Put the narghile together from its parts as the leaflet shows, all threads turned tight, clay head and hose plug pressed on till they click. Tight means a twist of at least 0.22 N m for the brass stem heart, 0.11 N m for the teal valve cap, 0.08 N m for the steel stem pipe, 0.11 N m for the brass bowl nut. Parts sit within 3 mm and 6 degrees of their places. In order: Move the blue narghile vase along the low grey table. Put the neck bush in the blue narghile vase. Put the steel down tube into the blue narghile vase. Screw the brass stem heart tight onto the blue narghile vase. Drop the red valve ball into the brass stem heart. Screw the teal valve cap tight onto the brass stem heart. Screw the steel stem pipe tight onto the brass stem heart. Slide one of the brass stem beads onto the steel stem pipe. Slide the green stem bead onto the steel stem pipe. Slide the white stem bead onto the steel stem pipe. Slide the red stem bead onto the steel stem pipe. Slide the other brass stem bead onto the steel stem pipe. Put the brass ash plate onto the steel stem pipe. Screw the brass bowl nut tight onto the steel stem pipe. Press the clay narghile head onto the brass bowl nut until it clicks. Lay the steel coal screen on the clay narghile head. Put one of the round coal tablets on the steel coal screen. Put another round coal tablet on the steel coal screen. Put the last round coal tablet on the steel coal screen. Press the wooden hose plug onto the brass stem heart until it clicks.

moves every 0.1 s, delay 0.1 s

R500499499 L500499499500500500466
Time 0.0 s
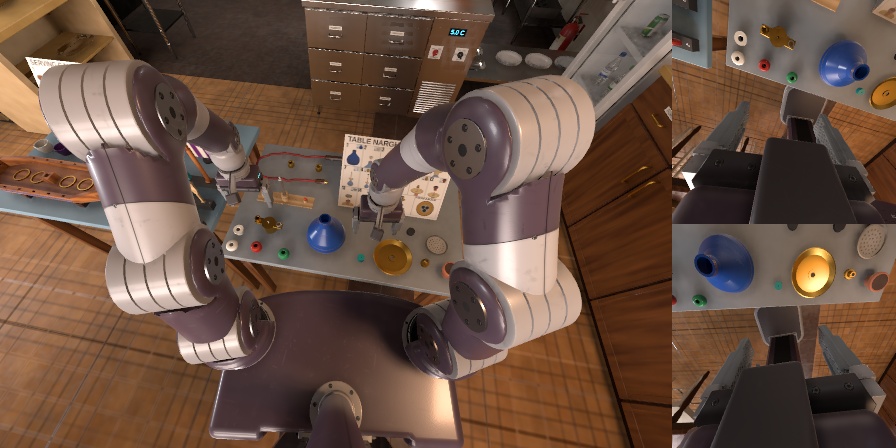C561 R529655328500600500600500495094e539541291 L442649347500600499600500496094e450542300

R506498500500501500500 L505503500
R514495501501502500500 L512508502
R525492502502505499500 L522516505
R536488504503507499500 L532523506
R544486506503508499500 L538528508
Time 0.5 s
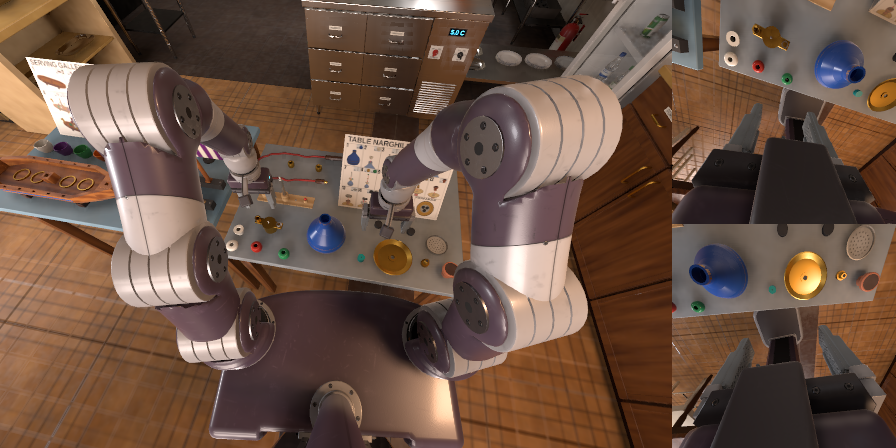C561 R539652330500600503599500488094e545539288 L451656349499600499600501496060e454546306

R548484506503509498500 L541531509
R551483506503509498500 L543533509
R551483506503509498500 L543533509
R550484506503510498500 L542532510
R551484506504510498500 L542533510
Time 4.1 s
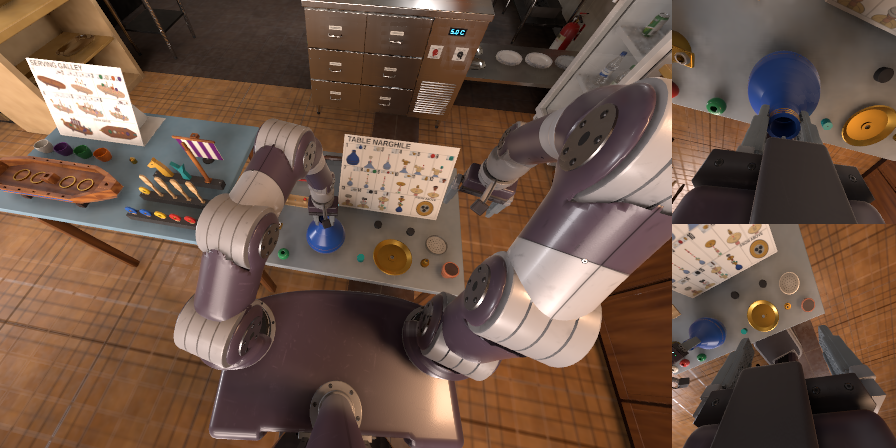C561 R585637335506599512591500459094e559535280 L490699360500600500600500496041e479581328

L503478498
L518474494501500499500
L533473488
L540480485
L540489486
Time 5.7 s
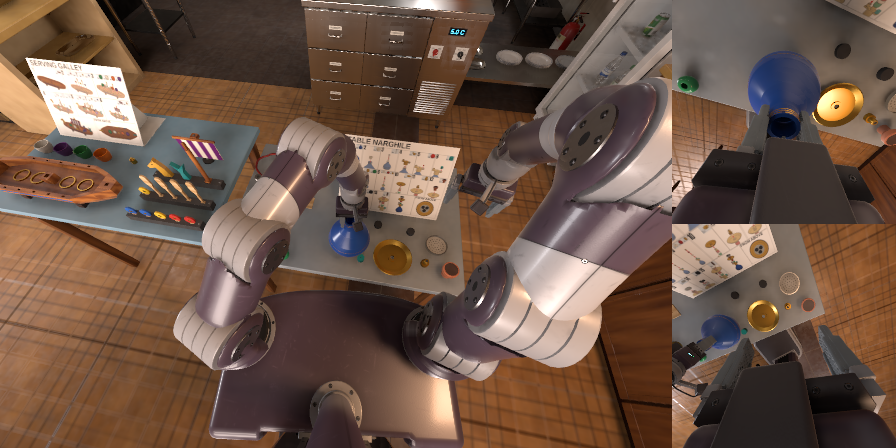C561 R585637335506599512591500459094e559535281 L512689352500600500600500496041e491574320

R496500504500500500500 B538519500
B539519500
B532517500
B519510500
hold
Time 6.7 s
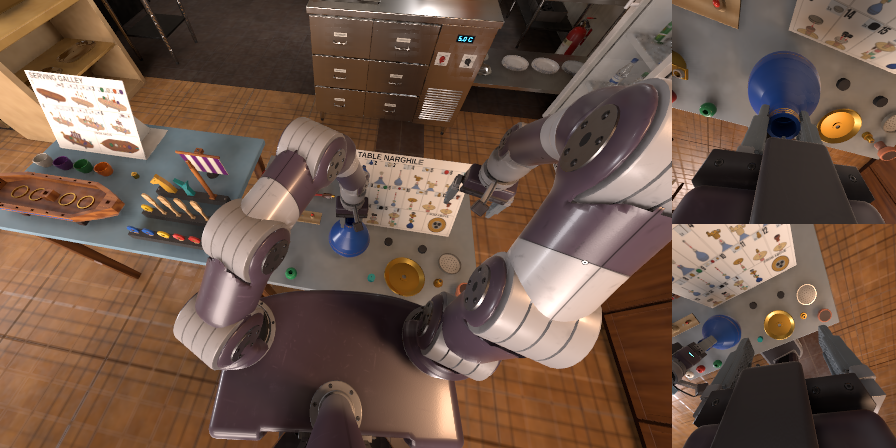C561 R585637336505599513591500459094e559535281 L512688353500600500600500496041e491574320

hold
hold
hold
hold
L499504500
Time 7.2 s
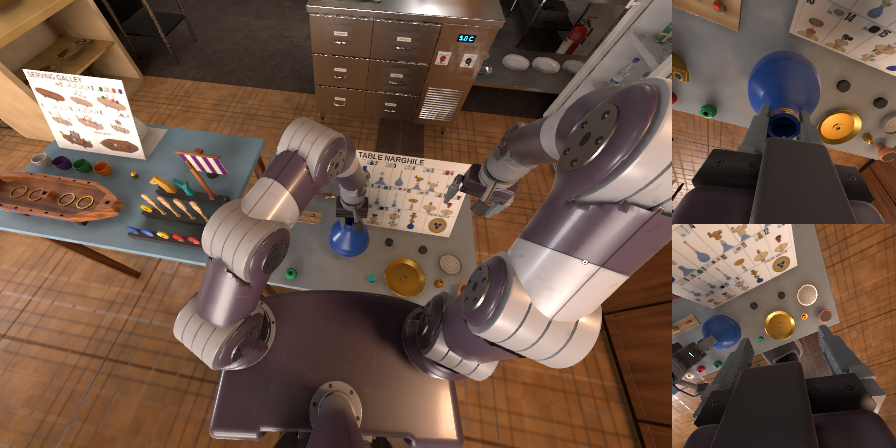C561 R585637335506599513591500459094e559535280 L512689352500600500600500496041e491574319

L499512500
L499515499
L499513499
L499508498
L499502499
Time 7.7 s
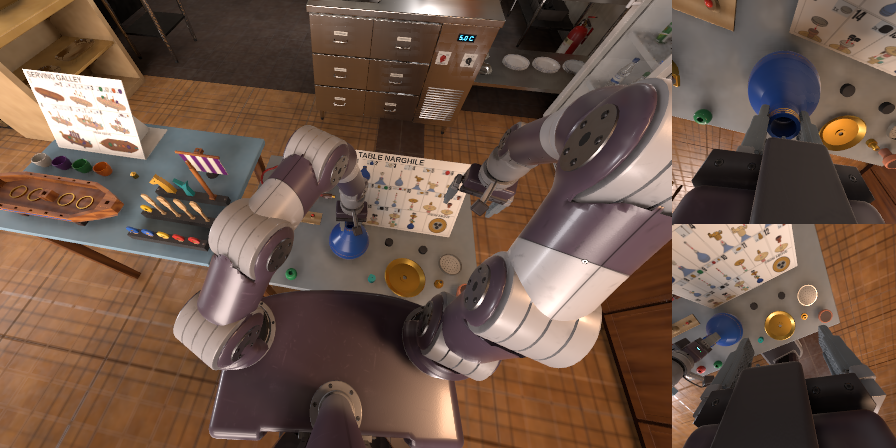C561 R585637335506599513591500459094e559535280 L512696352500600500600500496041e493580321

L499499499
L499499499
L499499499
L499499499
hold
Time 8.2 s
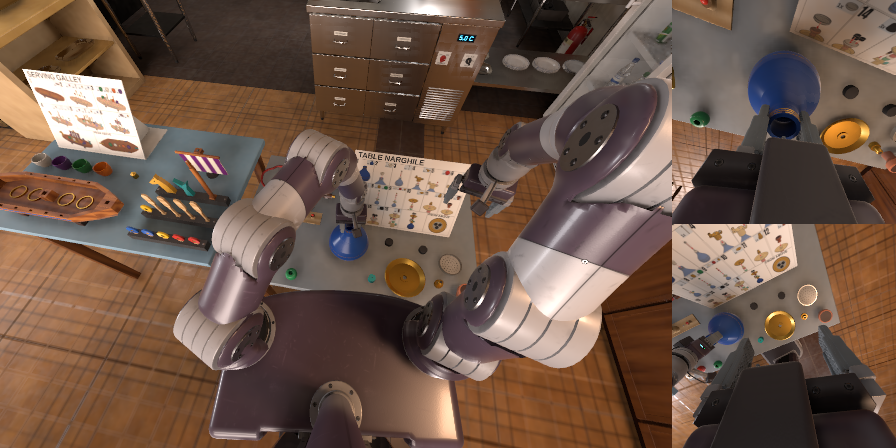C561 R585637335506599513591500459094e559535280 L512699352500600500600500496041e493582322

hold
hold
L499500499499500499518
hold
hold
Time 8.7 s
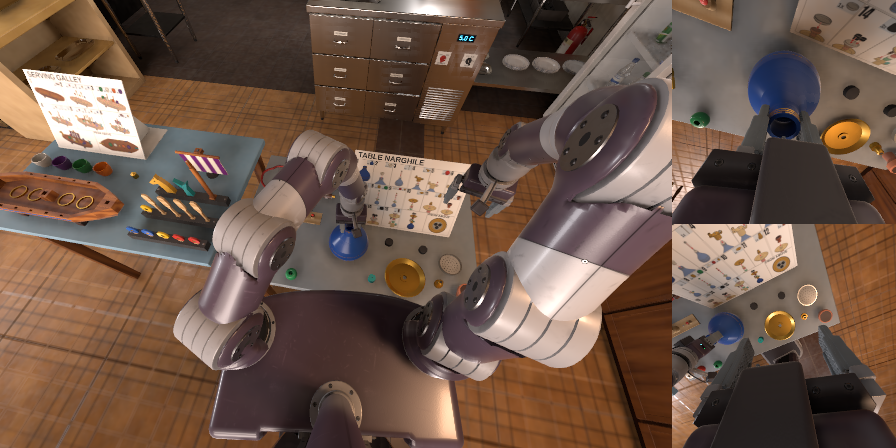C561 R585637335506599513591500459094e559535280 L512699353500600500600500496049e493583322

hold
L499493499
L499482498
L492474498500502500500
L480469498500505500500
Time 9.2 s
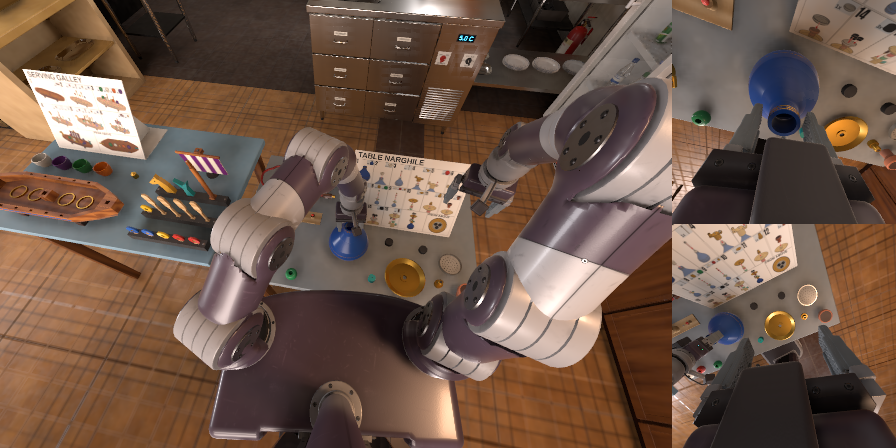C561 R585637335506599513591500459094e559536280 L512696352501600499600499496059e493580321

L465476498500509500500
L452490497500512501500
L445502497500513501500
L444509497500511501500
L443512497500512501500
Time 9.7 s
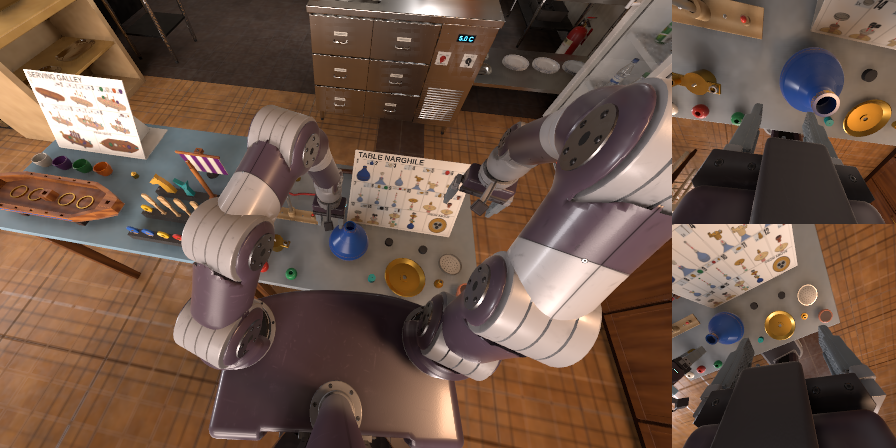C561 R585637335505599513591500459094e559536281 L493688352501600500598499479059e480569321

L444514496500517501500
L445516496501520501500
L444518496501520501500
L445518496500519501500
L446519496500518501500
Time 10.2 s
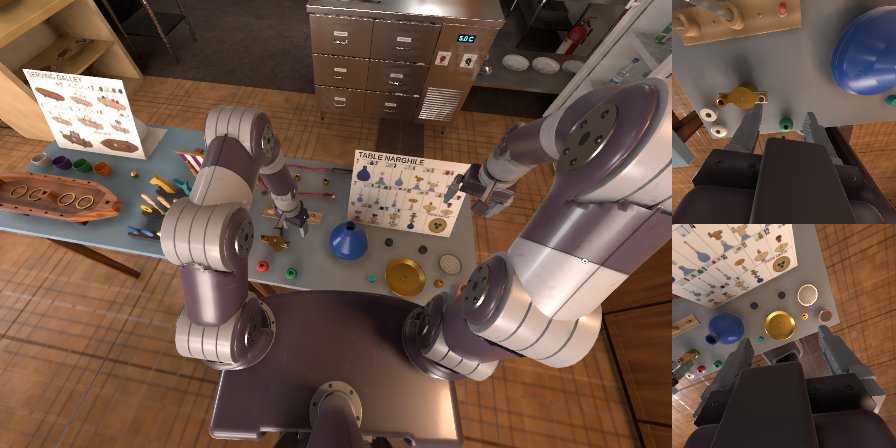C561 R585637335505599513591500459094e559536280 L463696350501600500586499450059e461573327

L445519496501517501500
L446519496501516501500
L446520497500516501500
L446520496500516501500
L448519496501516502500
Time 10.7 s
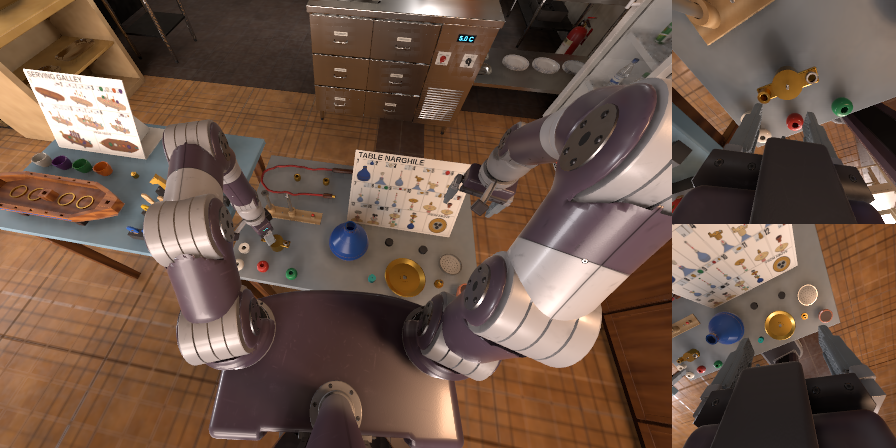C561 R585637335506599513591500459094e560536280 L435706349501600499566499425059e439583329

L454516497501514502500
L464513497500511501500
L476508498500507501500
L487504499501504501500
L495501499
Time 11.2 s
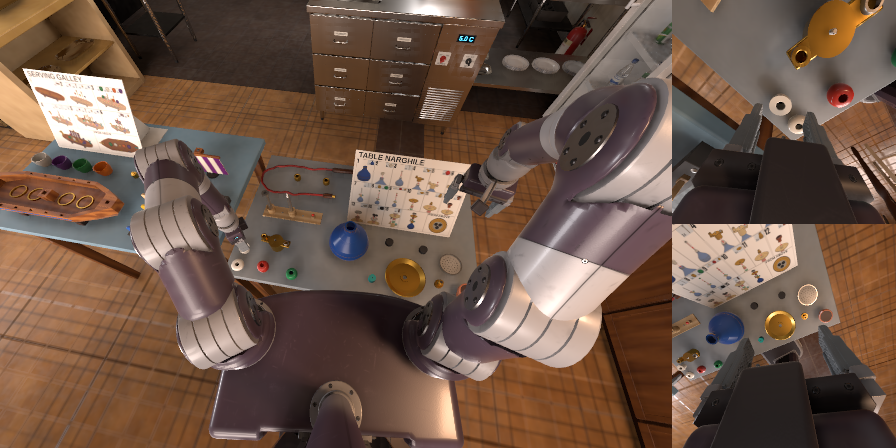C561 R585637335506599513591500459094e560536280 L414715347501600499547499412059e424592327

L499500499500500501500
hold
hold
L500499499
L500503499
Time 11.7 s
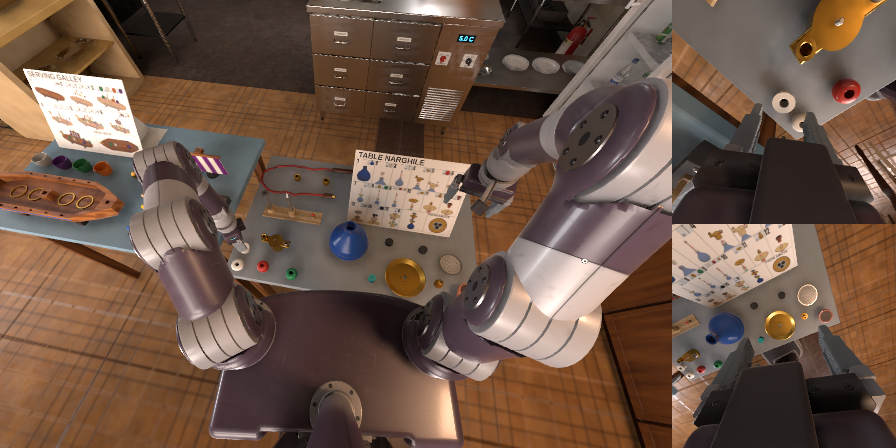C561 R585637335506599513591500459094e560536280 L412715347500600500546500411059e423592327

L499511498
L499518498
L499521499
L500521499
L500517499
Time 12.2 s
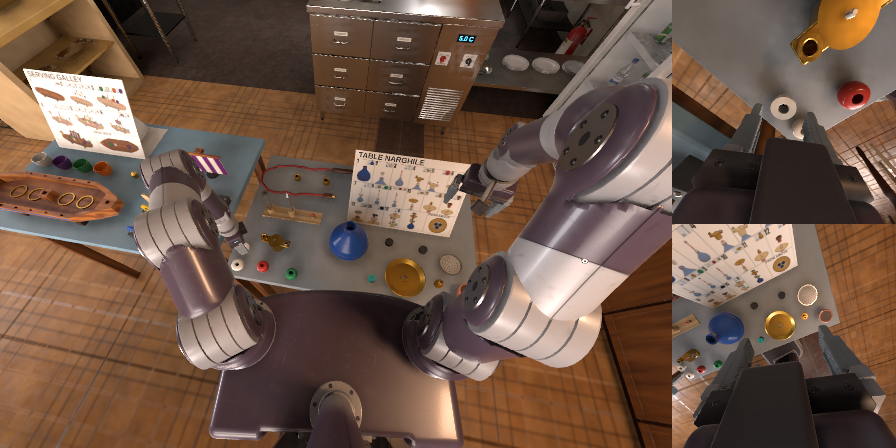C561 R585637335506599513591500459094e560536280 L412722347500600499546499411059e422599328

L500511499501500500460
L500504499501500500460
L501500499500500500460
L500498500500500500490
L501492500500500500490
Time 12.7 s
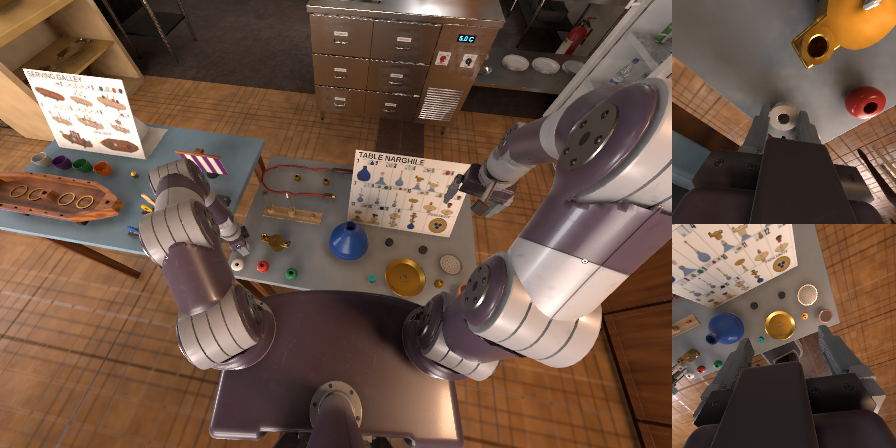C561 R585637335506599513591500459094e560536280 L412728347501600500546500411038e421604328

L502481499500500501490
L510470499
L523462501500500500500
L534459501
L542460502
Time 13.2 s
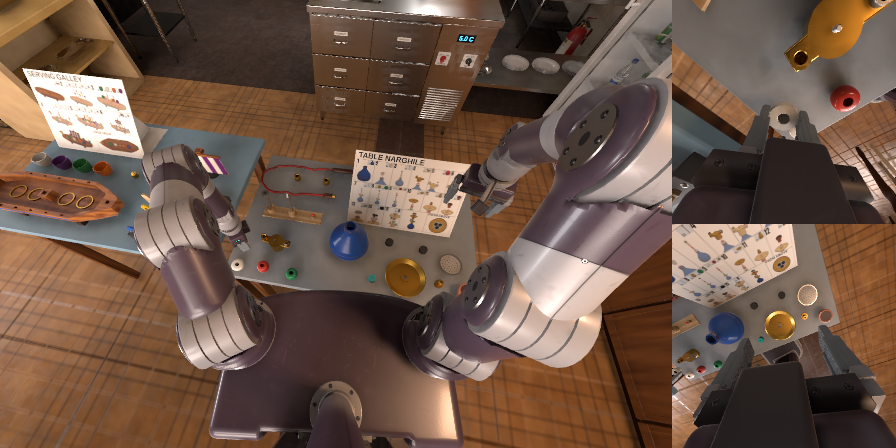C561 R585637335506599513591500459094e560536280 L417716347499600500546501411038e426593328

L546462502
L547462502
L547463502
L549465501
L551468501
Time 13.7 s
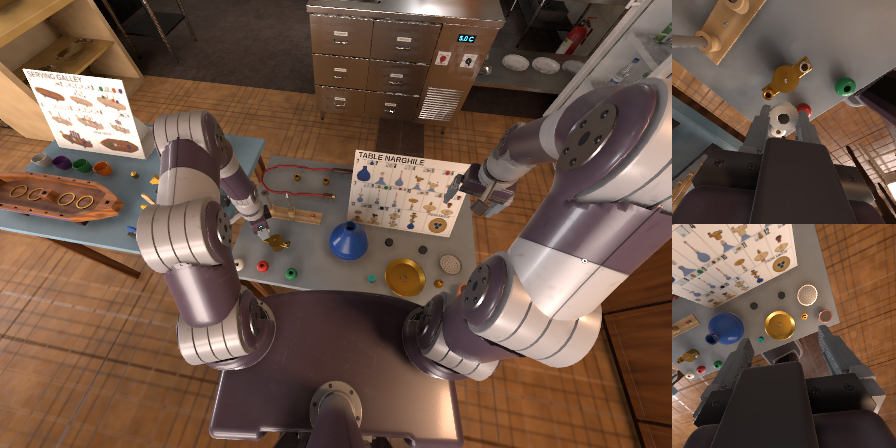C561 R585637335506599513591500459094e560536280 L440695349499600501546501411038e445573325

L553471502
L555476502499500498500
L556480503
L556483503
L558486503
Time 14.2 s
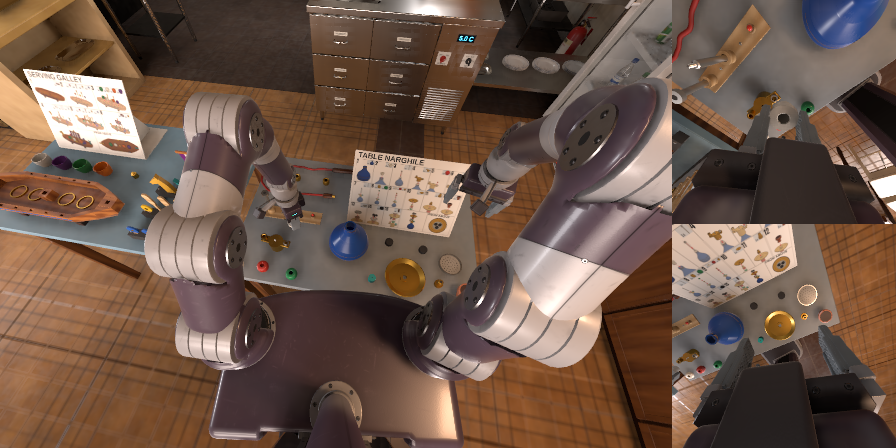C561 R585637335506599513591500459094e559536280 L469681351499600500547501411038e464562319

L559490502
L560493502
L557495502
L554497502
L543499501
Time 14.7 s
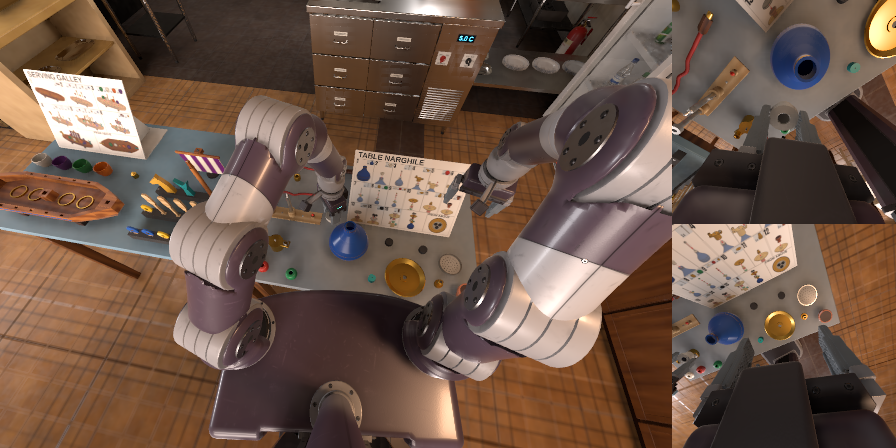C561 R585637335506599513591500459094e559536280 L503676353499600500547501412038e485564315

L531500501
L518499501
hold
L500500499
hold
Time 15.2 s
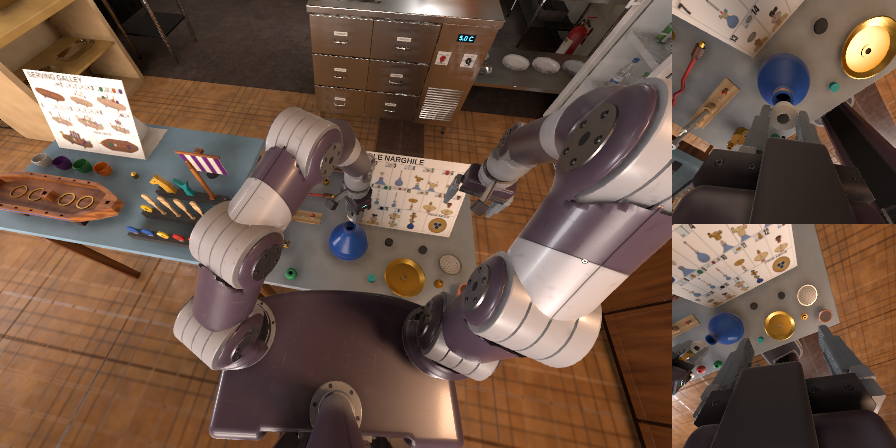C561 R585637335506599513591500459094e559536280 L514676354500600500547500411038e490567315

hold
L498507498
L496516497
L494521498
L494521498
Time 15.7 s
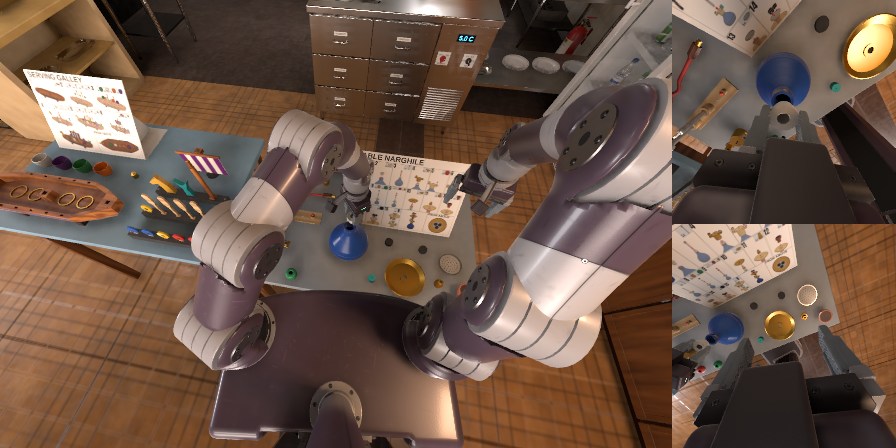C561 R585637335506599513591500459094e559536280 L513681353500600500547500412038e490570317

L496517498
L498512498
L499509499
L499508499
L499505499
